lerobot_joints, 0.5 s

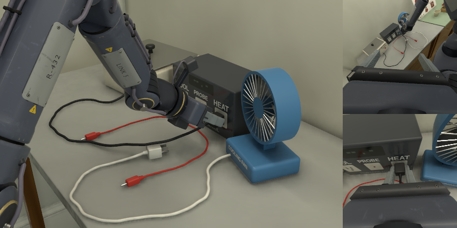R joints -19 44 -20 104 54 -30 139, 632 -231 885, 77 -28 -57, -34 -94 0, 27. L joints 0 -33 -15 109 32 78 82, 288 232 1211, 51 -73 -46, -86 -38 -34, 110. Torso joints 460. Camera -119 -667 1347, 71 53 -46, 58 -82 -4
{"right_j1.pos": -19.3, "right_j2.pos": 43.9, "right_j3.pos": -19.7, "right_j4.pos": 104.1, "right_j5.pos": 53.8, "right_j6.pos": -30.4, "right_j7.pos": 139.5, "right_grip.pos": 24, "left_j1.pos": -0.2, "left_j2.pos": -32.6, "left_j3.pos": -15.1, "left_j4.pos": 109.3, "left_j5.pos": 32.0, "left_j6.pos": 78.0, "left_j7.pos": 81.8, "left_grip.pos": 100, "t1.pos": 460.1}

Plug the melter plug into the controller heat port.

{"right_j1.pos": -19.5, "right_j2.pos": 43.8, "right_j3.pos": -19.7, "right_j4.pos": 104.2, "right_j5.pos": 54.0, "right_j6.pos": -30.4, "right_j7.pos": 139.4, "right_grip.pos": 42, "left_j1.pos": -0.2, "left_j2.pos": -32.6, "left_j3.pos": -15.1, "left_j4.pos": 109.3, "left_j5.pos": 32.0, "left_j6.pos": 77.9, "left_j7.pos": 81.8, "left_grip.pos": 100, "t1.pos": 460.2}
